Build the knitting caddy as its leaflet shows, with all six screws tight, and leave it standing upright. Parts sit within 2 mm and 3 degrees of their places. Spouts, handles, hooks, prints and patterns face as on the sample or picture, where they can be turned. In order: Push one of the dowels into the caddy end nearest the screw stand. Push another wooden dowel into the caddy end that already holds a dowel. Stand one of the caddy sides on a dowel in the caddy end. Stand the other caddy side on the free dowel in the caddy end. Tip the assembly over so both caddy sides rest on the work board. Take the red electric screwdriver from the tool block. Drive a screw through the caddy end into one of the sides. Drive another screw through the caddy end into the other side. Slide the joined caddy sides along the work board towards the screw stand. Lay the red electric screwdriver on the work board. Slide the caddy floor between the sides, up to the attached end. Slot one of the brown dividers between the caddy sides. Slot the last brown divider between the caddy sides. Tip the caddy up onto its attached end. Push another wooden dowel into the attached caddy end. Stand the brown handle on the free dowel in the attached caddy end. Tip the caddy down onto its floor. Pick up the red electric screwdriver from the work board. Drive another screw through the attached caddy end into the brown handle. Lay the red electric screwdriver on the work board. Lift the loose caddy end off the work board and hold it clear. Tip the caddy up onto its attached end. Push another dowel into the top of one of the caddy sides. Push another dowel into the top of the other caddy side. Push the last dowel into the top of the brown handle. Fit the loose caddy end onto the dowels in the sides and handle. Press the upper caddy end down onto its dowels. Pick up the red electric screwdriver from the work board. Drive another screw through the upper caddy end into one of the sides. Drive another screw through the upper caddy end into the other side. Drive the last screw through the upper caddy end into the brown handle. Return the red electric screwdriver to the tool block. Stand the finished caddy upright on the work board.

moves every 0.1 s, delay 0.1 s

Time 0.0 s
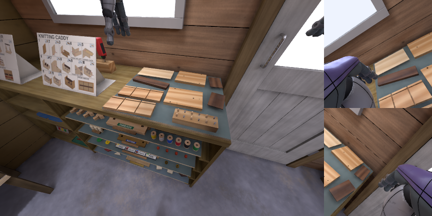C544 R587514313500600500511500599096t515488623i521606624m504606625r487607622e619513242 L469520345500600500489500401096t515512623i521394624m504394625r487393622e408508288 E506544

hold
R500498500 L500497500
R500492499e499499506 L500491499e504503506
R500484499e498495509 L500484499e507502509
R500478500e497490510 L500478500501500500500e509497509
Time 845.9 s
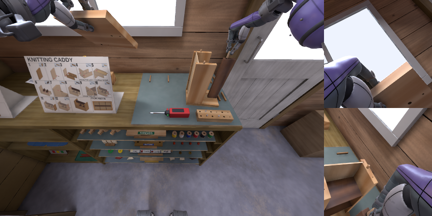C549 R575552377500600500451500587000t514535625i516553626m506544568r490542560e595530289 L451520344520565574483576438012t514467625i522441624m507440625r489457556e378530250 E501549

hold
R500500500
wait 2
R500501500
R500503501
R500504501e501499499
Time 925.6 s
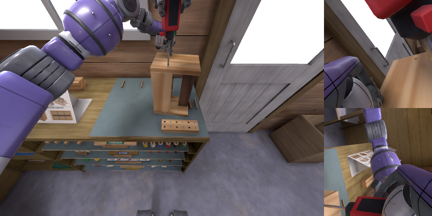C549 R507514344482574564404502472036t515521624i521571625m504572625r487572622e593500282 L508553375525596514417528452000t521456580i517450625m506457575r490459566e433537303 E501549

R500505504 Li500499500
hold
R501506504
R501506504
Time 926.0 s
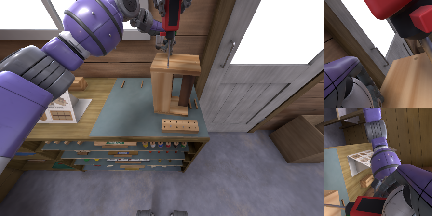C549 R507514344482574564404502472036t515521624i521571625m504572625r487571622e593500282 L508553375525596514417528452000t521456580i517450625m506457575r490459566e433537303 E501549

hold
R500506504
hold
hold
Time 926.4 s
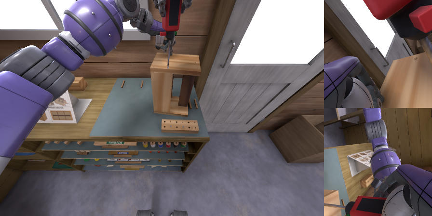C549 R507514344482574564404502472036t515521624i521571625m504571625r487571622e593501283 L508553375525596514417528452000t521456580i517450625m506457575r490459566e433537303 E501549

hold
R500507504
hold
Li499498500
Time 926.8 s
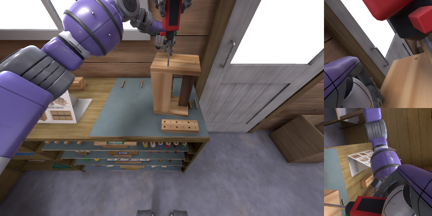C549 R507514344482574564404502472036t515521624i521571625m504571625r487571622e593501283 L508553375525596514417528452000t521456580i517450625m506457575r490459566e433537303 E501549

R500507503
hold
hold
R500507504
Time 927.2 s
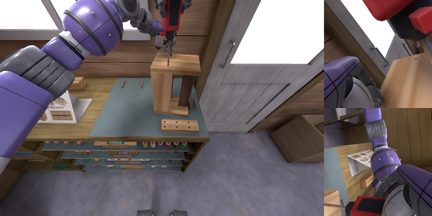C549 R507514344482574564404502472036t515521624i521571625m504571625r487571622e594501283 L508553375525596514417528452000t521456580i517450625m506457575r490459566e433537303 E501549

hold
hold
hold
hold
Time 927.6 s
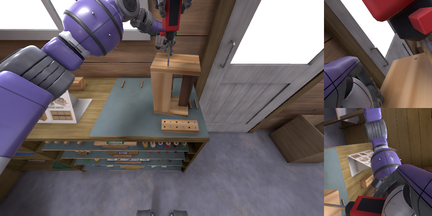C549 R507514344482574564404502472036t515521624i521571625m504571625r487571622e594501283 L508553375525596514417528452000t521456580i517450625m506457575r490459566e433537303 E501549

hold
Li499498500
hold
hold
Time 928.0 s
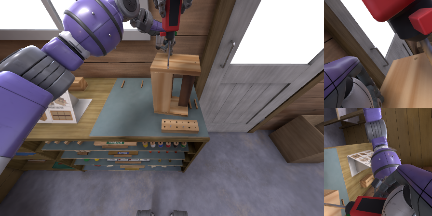C549 R507514344482574564404502472036t515521624i521571625m504571625r487571622e594501283 L508553375525596514417528452000t521456580i517450625m506457575r490459566e433537303 E501549

hold
hold
Li499497500
hold
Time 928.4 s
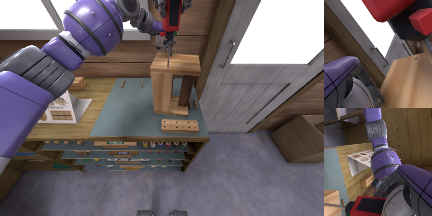C549 R507514344482574564404502472036t515521624i521571625m504571625r487571622e594501283 L508553375525596514417528452000t521456580i517450625m506457575r490459566e433537303 E501549

hold
hold
hold
hold
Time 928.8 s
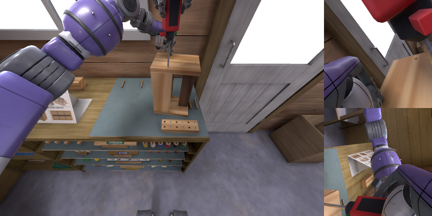C549 R507514344482574564404502472036t515521624i521571625m504571625r487571622e594501283 L508553375525596514417528452000t521456580i517449625m506457575r490459566e433537303 E501549

hold
hold
hold
hold
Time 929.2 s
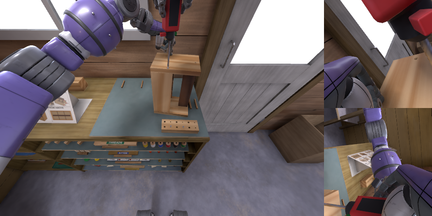C549 R507514344482574564404502472036t515521624i521571625m504571625r487571622e594501283 L508553375525596514417528452000t521456580i517449625m506457575r490459566e433537303 E501549

hold
hold
hold
hold
